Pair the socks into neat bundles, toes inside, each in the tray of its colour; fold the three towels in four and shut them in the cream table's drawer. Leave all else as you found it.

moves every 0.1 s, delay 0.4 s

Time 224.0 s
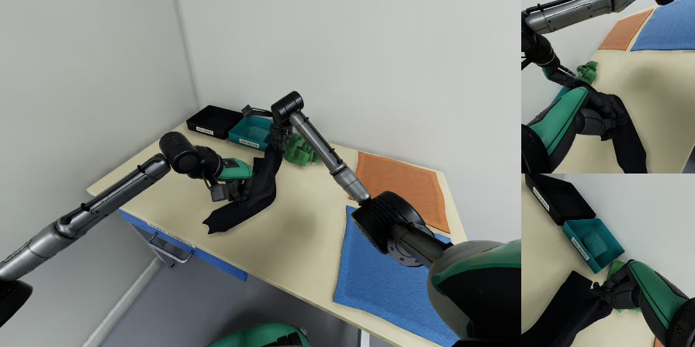C545 R516602390500600502504498600000t516541625i523553627m502547624r488546622l472549609e564581300 L490603329501600501421502439000t514461625i521448626m504449626r488453622l472452609e408574262 E485540

hold
R500500500
hold
hold
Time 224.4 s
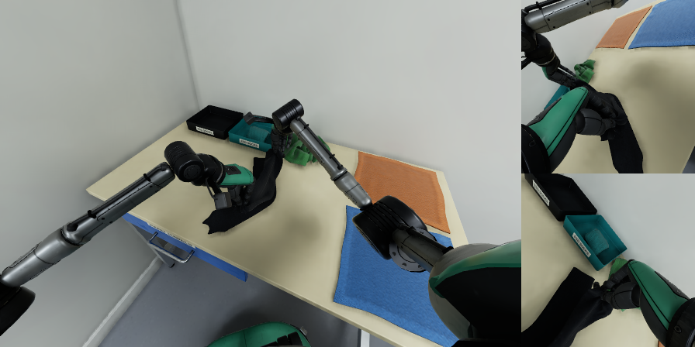C545 R517606390500600502504498600000t516541625i523553627m502547624r488546622l472549609e565583298 L490607329501600501421502438000t514461625i521448626m504449626r488453622l472452609e409576261 E485540

hold
hold
R499499500
L499499500
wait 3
R499501500 L500501500
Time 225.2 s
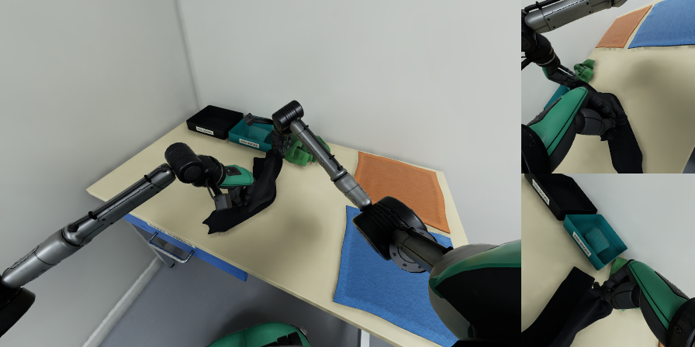C545 R517606390500600502504498600000t516541625i523553627m502547624r488546622l472549609e565583298 L490608329501600501421502438000t514461625i521448626m504449626r488453622l472452609e409576261 E485540

R498503501 L499503501
R497505501 L497506501
R496507502 L495508502
R494509502 L494510502
R493510503 L493510503
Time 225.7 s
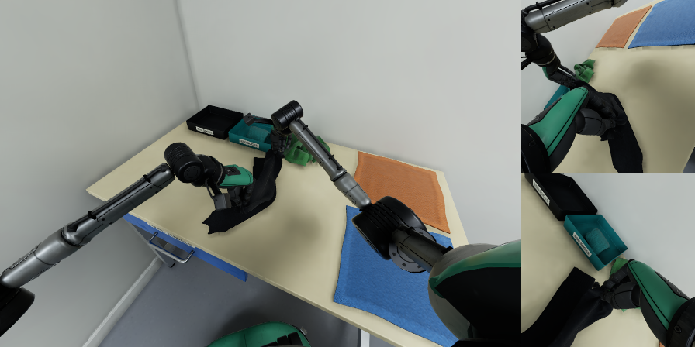C545 R516607390500600502504498600000t516541625i523553627m502547624r488546622l472549609e565583298 L490608329501600501421502438000t514461625i521448626m504449626r488453622l472452609e408576261 E485540

R493511503 L493511503
R493510503 L493510503
R493510503 L493510503
R493509503 L492509504
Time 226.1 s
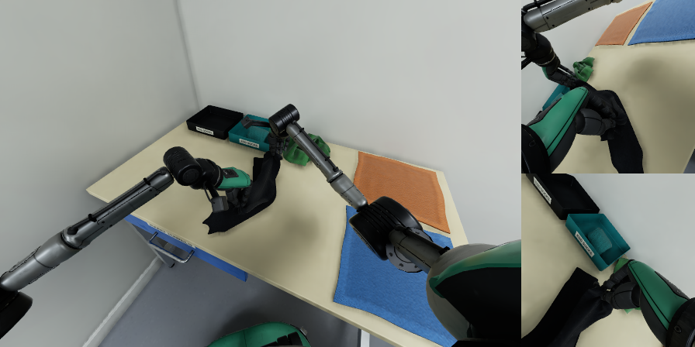C545 R515610391500600502504498600000t516541625i523553627m502547624r488546622l472549609e563583298 L488611330501600501421502438000t514461625i521448626m504449626r488453622l472452609e408577260 E485540

R492510504 L492510504
R491509503 L491510504
R492510503 L492510503
R493510503 L492510503
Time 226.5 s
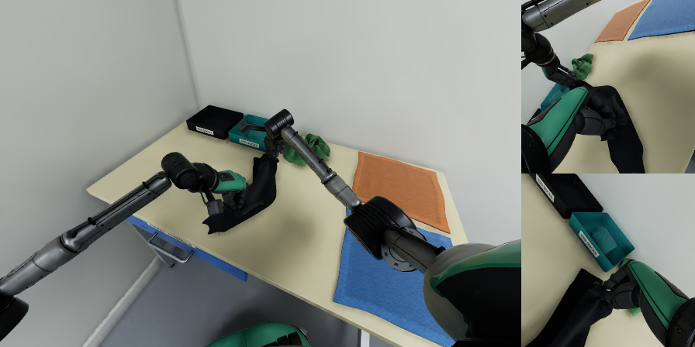C545 R512614392500600502504498600000t516541625i523553627m502547624r488546622l472549609e561584299 L485615331501600501421502438000t514461625i521448626m504449626r488453622l472452609e407578258 E485540

R492510503 L493510504
R492510502 L494511505
R493511500 L495511505
R495511500 L496511504
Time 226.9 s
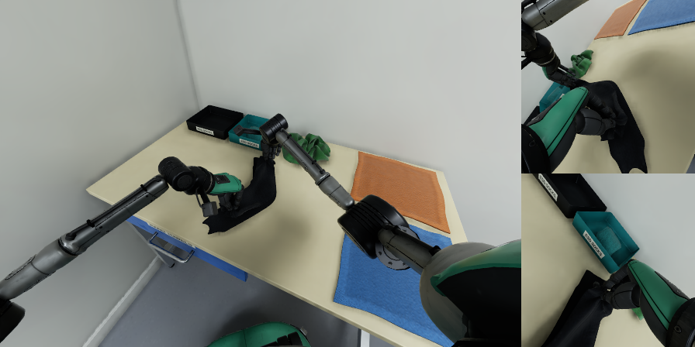C545 R509618393500600502504498600000t516541625i523553627m502547624r488546622l472549609e557583299 L482619333501600501421502438000t514461625i521448626m504449626r488453622l472452609e407578257 E485540

R497511500 L498510501
R500509502 L499509499
R501507502 L499507497
R502504502 L499505498
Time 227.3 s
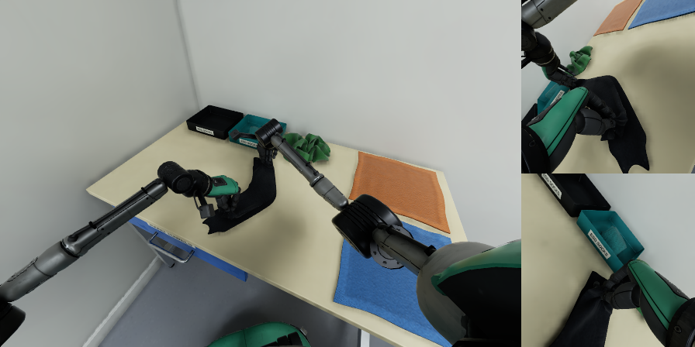C545 R505623394500600502504498600000t516541625i523553627m502547624r488546622l472549609e554583299 L480624335501600501421502438000t514461625i521448626m504449626r488453622l472452609e407579256 E485540

R501502501 L500503498
hold
L500500500
hold
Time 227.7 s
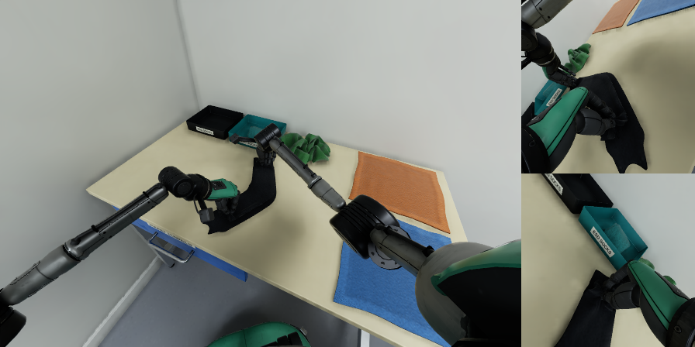C545 R505626395500600502504498600000t516541625i523553627m502547624r488546622l472549609e553583299 L479627335501600501421502438000t514461625i521448626m504449626r488453622l472452609e407580255 E485540

hold
R500500501t505541476i495472486r500501500 L499500499t506456476i497525488r500499500l500499500
R500500502t503526487i497485494m502500498r500503499l498507501 L499500498t504471486i499512494m500503496r499492501l499493501
R500500503t500498498i498506499m500515501r497520501l498518501 L498500497t501500497i500491500m500488500r499481501l498482501
R500500503t499479500i499514499m501527502r499523501l500525500 L499499497t500520499i499480499m500475501r499474500l500475500
R500500503t499475500i498520499m501524501r500523500l501519499 L498500497t500524500i499480500m500479500r500480499l501481499
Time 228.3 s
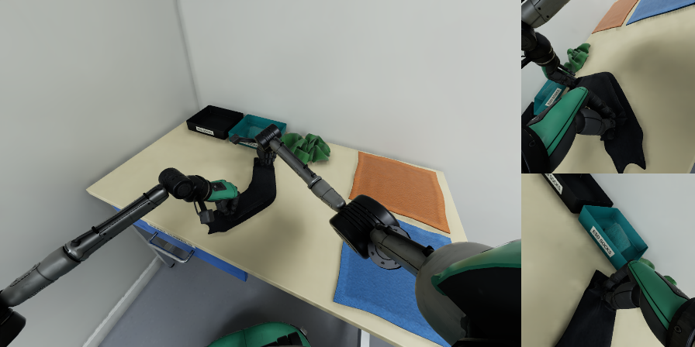C545 R505626395500600502504498600000t516541625i523553627m502547624r488546622l472549609e553583299 L479628334501600501421502438000t514461625i521448626m504449626r488453622l472452609e407581255 E485540

R500500502t500477501i499519499m501516500l501509499 L498500497t500522501i499483499m500486499r501489499
R500499502t500491500i500509500m501505500l501505499 L498500497t500508500i500493500m500496499r501496499l501495499
R500499503t500499500m500501500l501503500 L499500497i500499500m500500499
R500499503r500501500 L499500497t500499500i500501500m500501500r500499500
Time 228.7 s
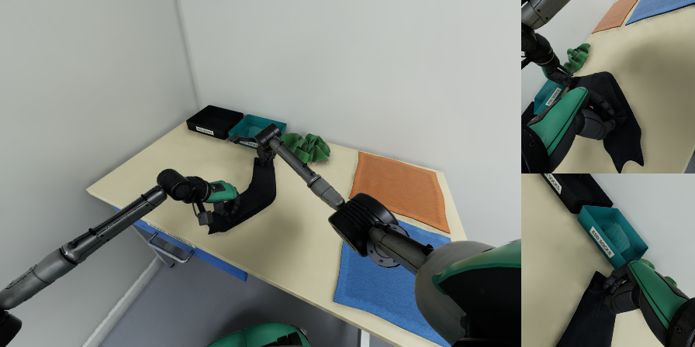C545 R505627396500600502504498600016t515533624i521561626m503566626r486566623l471569610e553583300 L478628333501600502421502438018t515467624i521436626m504433627r486432622l471431610e406581254 E485540

R500500503 L499500497
R500500502 L498499497
R500500502 L498500497
R500499502 L498500497
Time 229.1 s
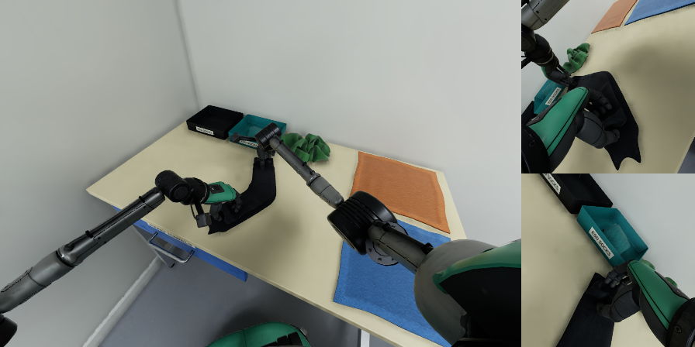C545 R505627397500600502504498600042t515518624i521575626m504575626r487574622l472577609e552582300 L478628332501600501421502438041t515482624i521425626m504425625r487425621l472424609e405581253 E485540

R500499503 L499500497
R501500503 L499499497
R501500503 L499500498
L499500499
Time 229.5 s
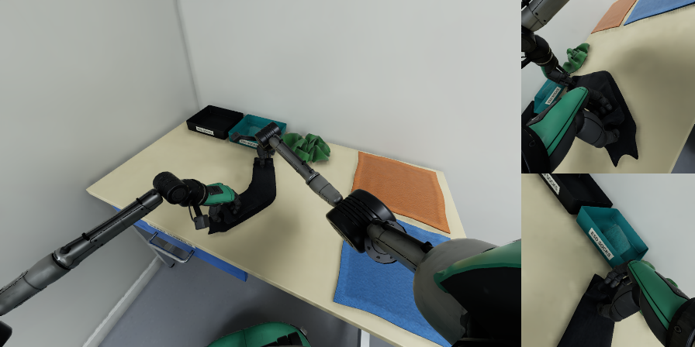C545 R505627398500600502504498600041t515519624i521575626m504575625r487575622l473577609e551581301 L477628331501600501421502438040t515481624i521426625m504426625r487425622l472423609e404581252 E485540

hold
hold
R500494500 L500495499
R500487499 L500489499
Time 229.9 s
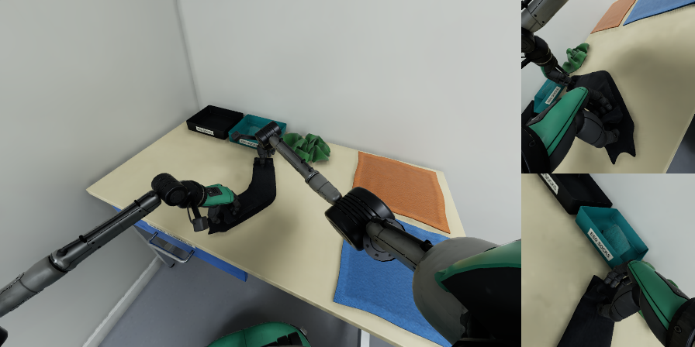C545 R506627400500600502504498600041t515519624i521575626m504575625r487575622l473577609e550580302 L477628330501600501421502438040t515481624i521426625m504426625r487425622l472423609e404581251 E485540

R499479499 L500483500
R499475498500499500500 L500481500
R500474497500498500500 L500483500
R501477495500496500500 L500488500
R504481493499494500500 L501492501
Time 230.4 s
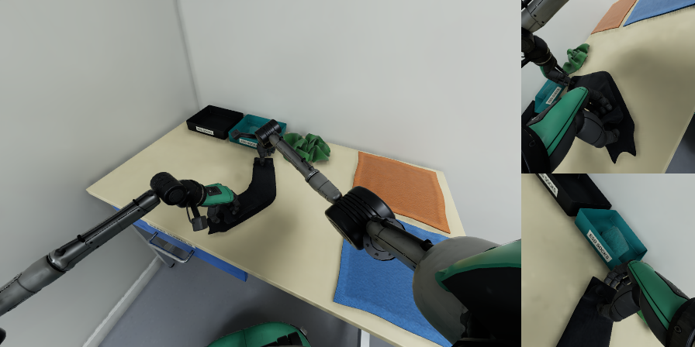C545 R505624400500600502504498600041t515519624i521575626m504575625r487575622l473577609e551580302 L476626330501600501421502438040t515481624i521426625m504426625r487425622l472423609e403580251 E485540

R507483491499493500500e517501499 L501494501
R512484489499493500500 L502495501
R515485486499493500500 L502496502
R519486484499493500500 L502496503
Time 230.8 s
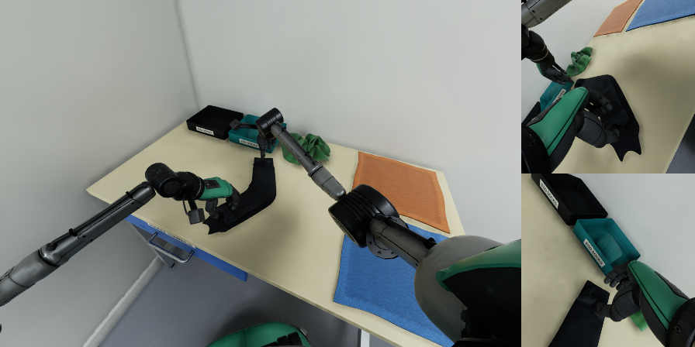C545 R505615398500600502501498600041t515519624i521575626m504575625r487575622l473577609e553579302 L476620330501600502421502438040t515481624i521426625m504426625r487425622l472423609e402578253 E485540

R522487481499493501500 L502497504
R527488479499493501500 L503497504
R530489477499493500500 L503497504
R533490475499493500500 L503497505
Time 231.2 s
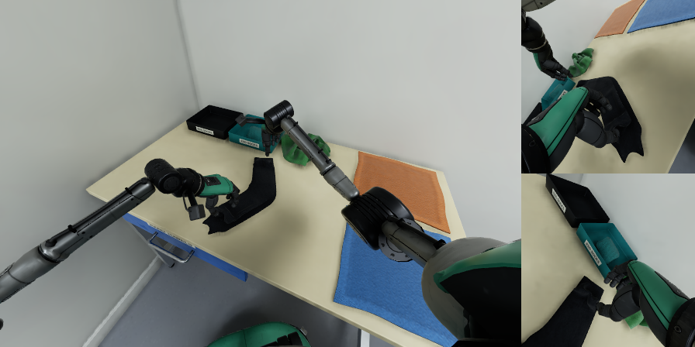C545 R510608394500600501492499600041t515519624i521575626m504575625r487575622l473577609e560580301 L477618331501600501421502438040t515481624i521426625m504426625r487425622l472423609e403578254 E485540

R536491473499493500500 L503497505
R540493470499493500500 L504498505
R542495469499493500500 L504499506
R541497470499494500500 L504500506
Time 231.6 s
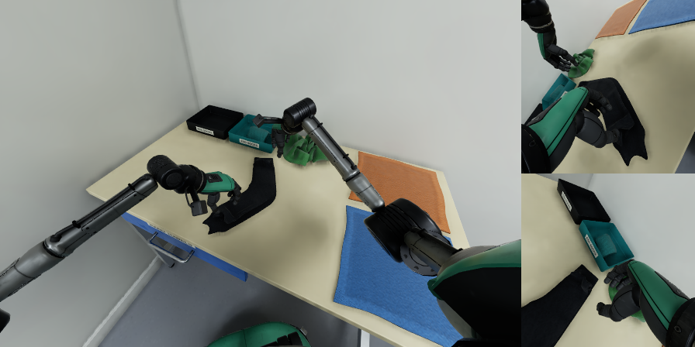C545 R520603386500600501482499598041t515519624i521575626m504575625r487575622l473577609e572583296 L478617332501600501421502438040t515481624i521426625m504426625r487425622l472423609e404578255 E485540

R538498473499494500500 L504499505
R530498478499496500500 L503499504
R521499484499497500500 L502499503
R511500491 L501500502
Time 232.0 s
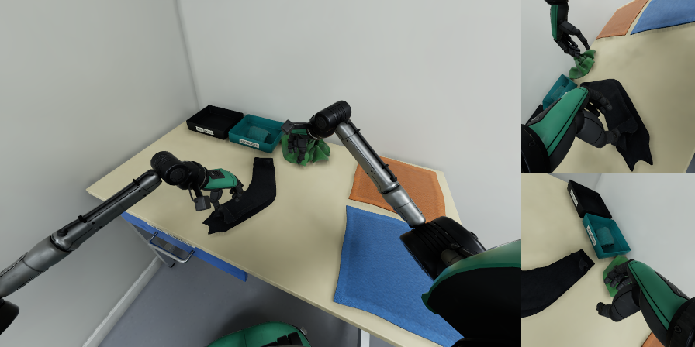C545 R535600374500600501472499596041t515519624i521575626m504575625r487575622l473577609e588584287 L479616335501600501421502438040t515481624i521426625m504426625r487425622l472423609e406577257 E485540

R504500497
hold
hold
R500500500
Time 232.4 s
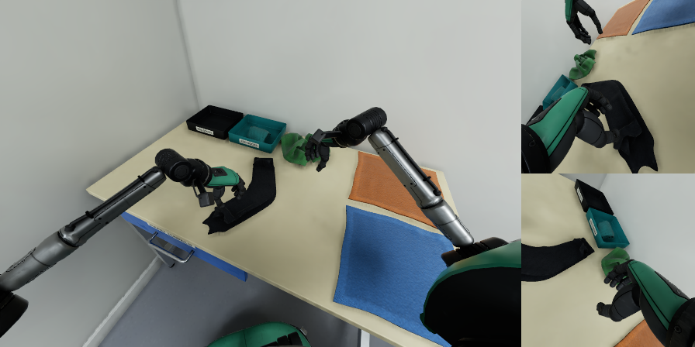C545 R547600365500600501466499594041t515519624i521575626m504575625r487575622l473577609e599583277 L480616337501600501421502438040t515481624i521426625m504426625r487425622l472423609e407577259 E485540

hold
R501500500
hold
hold
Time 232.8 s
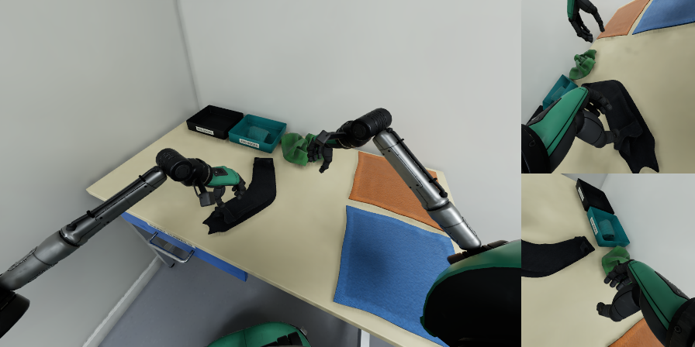C545 R548600364500600500466500594041t515519624i521575626m504575625r487575622l473577609e600583276 L481616337501600501421502438040t515481624i521426625m504426625r487425622l472423609e407577259 E485540

R500500500
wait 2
L503500502
L507501505500499500500
L512503508
L514505509500498500500e512499510
L514508508500498500500e511500509
L510511507500498500500
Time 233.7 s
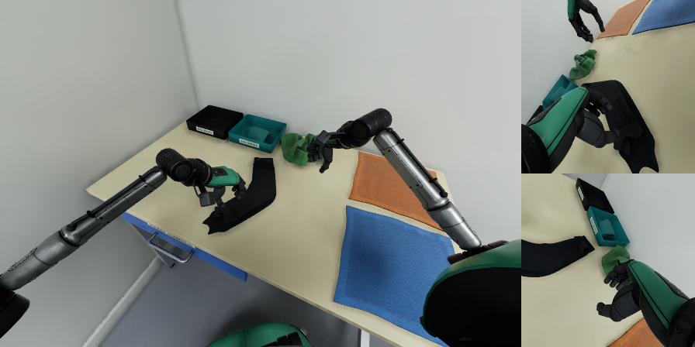C545 R549600365500600500466500594041t515519624i521575626m504575625r487575622l473577609e600583276 L481616337501600501421502438040t515481624i521426625m504426625r487425622l472423609e408577259 E485540

L505514503
L501514501
L500513500
L500511500
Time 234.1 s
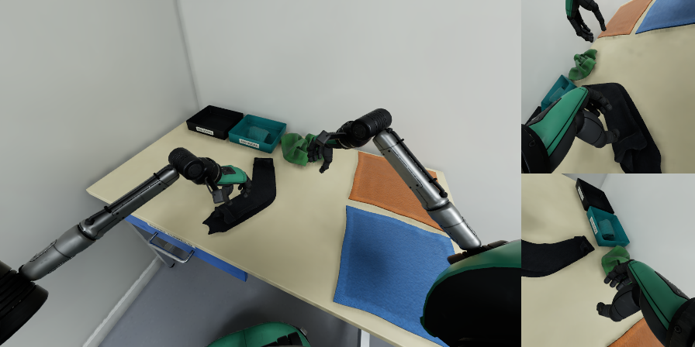C545 R549600365500600500466500594041t515519624i521575626m504575625r487575622l473577609e600583276 L486618340501600501423502437040t515481624i521426625m504426625r487425622l472423609e412577263 E485540

hold
hold
hold
L500504500
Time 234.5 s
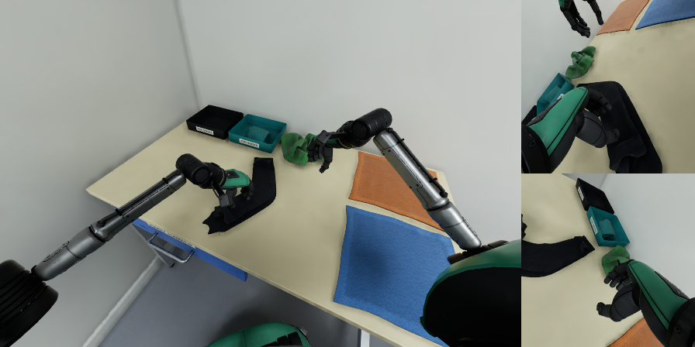C545 R549600365500600500466500594041t515519624i521575626m504575625r487575622l473577609e600583276 L487624341501600501423502436040t515481624i521426625m504426625r487425622l472423609e414579263 E485540

L500509500
L500512499
L500511499
hold
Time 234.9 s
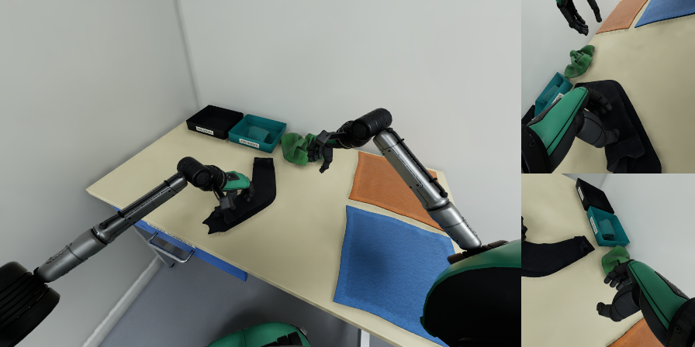C545 R549600365500600500466500594041t515519624i521575626m504575625r487575622l473577609e600583276 L487625341501600501423502436040t515481624i521426625m504426625r487425622l472423609e414579263 E485540

hold
hold
hold
Lt500495500i500505500m500504500r500505500l500505500
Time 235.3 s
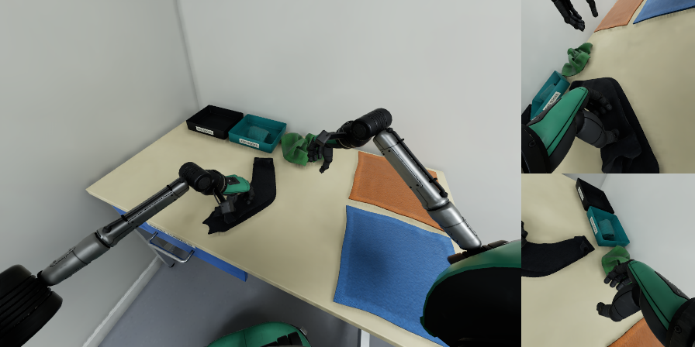C545 R549600365500600500466500594041t515519624i521575626m504575625r487575622l473577609e600583276 L487630341501600501423502436040t515481624i521426625m504426625r487425622l472423609e415581262 E485540

Lm500505500l500506500
Lt500495500i500505500m500505500r500505500l500506500
Lt500495500i500505500m500505500r500505500l500505500
Lt501495500i500505500m500505500r500505500l500505500
Li500505500m500505500r500505500l500505500
L499502500t500495500i500506500m500505500r500505500l500505500
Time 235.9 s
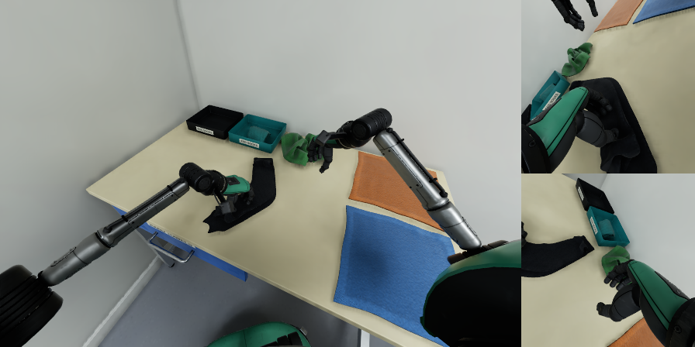C545 R549600365500600500466500594041t515519624i521575626m504575625r487575622l473577609e600583276 L487630341501600501423502436034t515478624i521429625m504429625r487428622l472427609e415581262 E485540

Lt500495500i500506500m500505500r500505500l500505500
Lt500495500i500506500m500505500r500505500l500505500
R500500500 Lt500495500i500506500m500505500r500505500l500505500
Lt500494500i500506500m500505500r500505500l500505500
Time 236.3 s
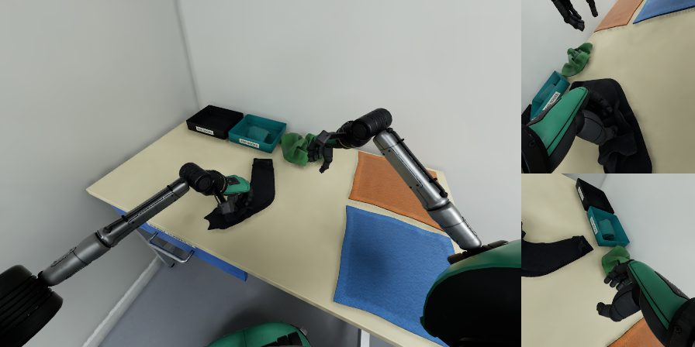C545 R549600365500600500466500594041t515519624i521575626m504575625r487575622l473577609e600583276 L487630341501600501423502436024t515473625i521434626m504435625r487434622l472433609e415581262 E485540

Lt500494500i500507500m500505500r500505500l501505500
Lt501494500i500507500m500505500r500505500l501505500
Lt501493500i500508499m500506500r500505500l500505500
Lt501492499i500508498m500506500r500506500l500505500
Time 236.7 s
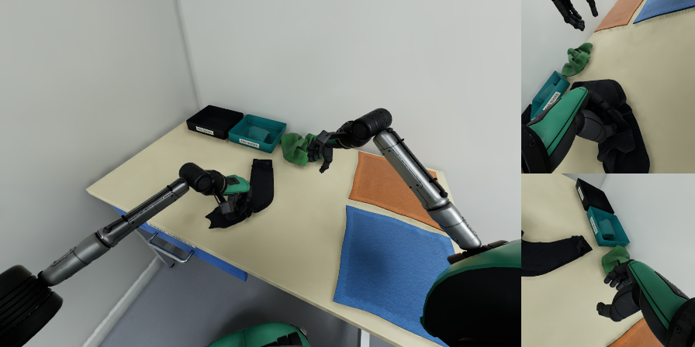C545 R549600365500600500466500594041t515519624i521575626m504575625r487575622l473577609e600583276 L487630342501600501423502436013t515469625i521441626m504440625r487440622l472440609e415581262 E485540

Lt501495499m500506499r500506500l500505500
Lt501494498i500504499r500505500
Lt502480493i499510496m501505497
Lt504465485i498518492m501509495l500501500
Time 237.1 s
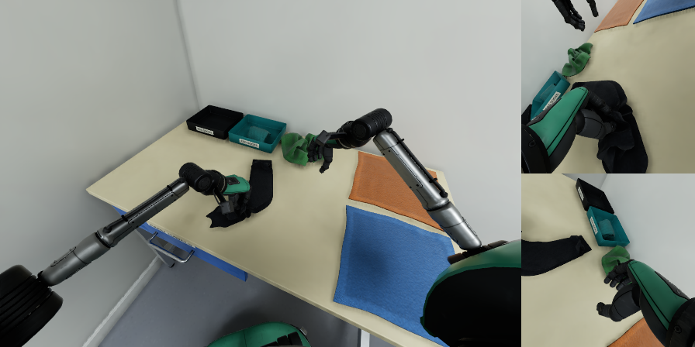C545 R549600365500600500466500594041t515519624i521575626m504575625r487575622l473577609e600583276 L487629342501600501423502436004t514465626i521446627m504445626r487446622l473446609e415581262 E485540

Lt507453474i497525487m501512493
hold
hold
hold
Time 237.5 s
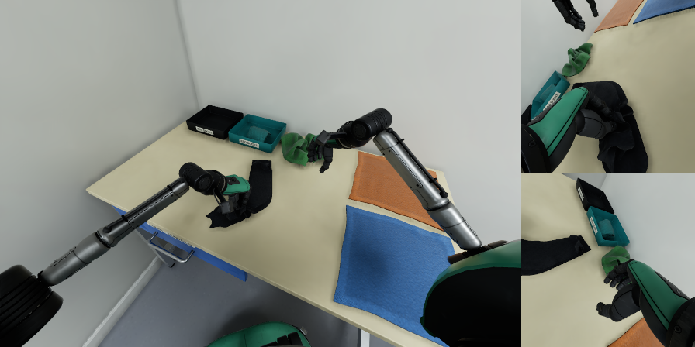C545 R549600365500600500466500594041t515519624i521575626m504575625r487575622l473577609e600583276 L487629342501600501423502436002t514465626i521449626m504448626r487452622l472450609e415581262 E485540

Li497527486m503512493
Lt506455474
hold
hold
